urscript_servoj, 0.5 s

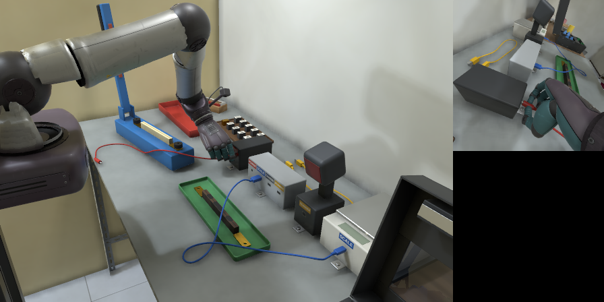R joints -8 79 44 78 91 -83 -2, 573 190 30, 31 0 -95, 0 -100 0, 0, tips 17 37 105, 19 57 108, 7 45 63, -10 44 56, -22 42 51. Torso joints 771. Base. Camera 127 -727 583, 38 80 -46, 90 -43 0
servoj([-0.1321, 1.3709, 0.7636, 1.3623, 1.5847, -1.4401, -0.0282])
rq_move(255)
set_thumb([0.017, 0.037, 0.105])
set_index([0.019, 0.057, 0.108])
set_middle([0.007, 0.045, 0.063])
set_ring([-0.010, 0.044, 0.056])
set_little([-0.022, 0.042, 0.051])
set_torso([0.771])
set_base([0.000, 0.000, 0.0000])

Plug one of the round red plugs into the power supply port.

servoj([-0.1260, 1.3663, 0.7636, 1.3580, 1.5827, -1.4384, -0.0374])
set_thumb([0.021, 0.058, 0.091])
set_index([0.024, 0.036, 0.092])
set_little([-0.021, 0.042, 0.051])
